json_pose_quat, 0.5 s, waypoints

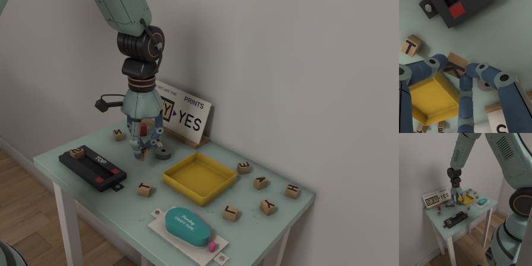R 413 -11 72, -1 -2 -100, 93 37 -2, 18, tips 0 -35 147, 7 5 147, -6 5 147. Base. Camera -147 -479 550, 75 42 -52, 53 -85 7
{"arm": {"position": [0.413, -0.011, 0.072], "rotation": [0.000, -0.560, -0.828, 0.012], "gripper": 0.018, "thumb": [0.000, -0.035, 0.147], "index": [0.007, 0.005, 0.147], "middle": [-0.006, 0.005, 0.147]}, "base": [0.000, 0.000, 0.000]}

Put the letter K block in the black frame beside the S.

{"arm": {"position": [0.383, 0.034, 0.082], "rotation": [0.003, -0.191, -0.981, 0.030], "gripper": 0.004, "thumb": [0.000, -0.024, 0.144], "index": [0.002, -0.002, 0.143], "middle": [-0.002, -0.001, 0.144]}}
